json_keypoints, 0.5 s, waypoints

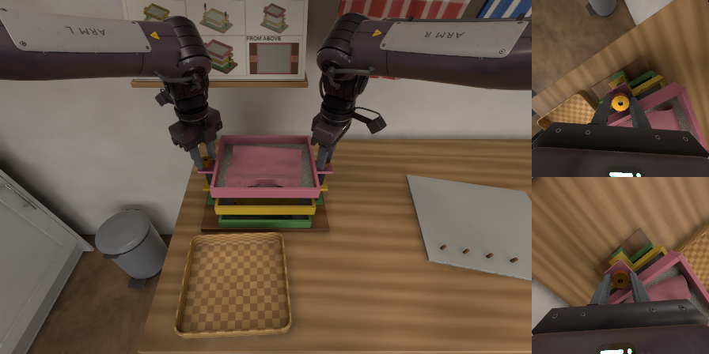R 573 -151 187, 0 0 -100, -80 59 0, 33. L 573 153 188, 0 0 -100, 80 -59 0, 33. Base. Head 0 47. Camera 137 0 593, 68 0 -73, 0 -100 0
{"right": {"points": [572.9, -150.6, 307.3, 594.5, -166.3, 187.3, 551.9, -134.8, 187.2]}, "left": {"points": [573.3, 153.9, 308.0, 594.8, 137.6, 188.1, 552.0, 169.2, 188.0]}, "base": [0.0, 0.0, 0.000], "head": [-0.001, 0.820]}

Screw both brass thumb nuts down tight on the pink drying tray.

{"right": {"points": [572.2, -150.8, 307.5, 598.6, -143.8, 187.7, 547.4, -157.0, 187.3]}, "left": {"points": [573.3, 153.5, 307.9, 599.3, 159.7, 187.9, 547.8, 146.4, 187.8]}, "base": [-0.1, -0.2, 0.000]}
